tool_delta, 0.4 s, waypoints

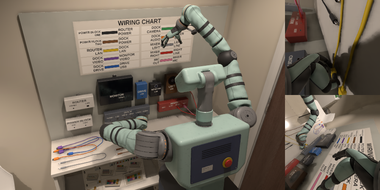R 169 316 1172, 12 85 52, -98 19 -7, 81, tips 13 -10 103, 18 89 104, 3 90 105. L -33 912 1212, -56 69 46, -63 0 -77, 4, tips 15 -27 90, 17 -50 92, 5 -37 55. Base. Camera 921, 0 48 88, 100 -1 0

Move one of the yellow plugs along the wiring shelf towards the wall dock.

R500500499500500500500t500500500i500500500 L483541477494500493496t501487494i501513492m500499498 B500500500
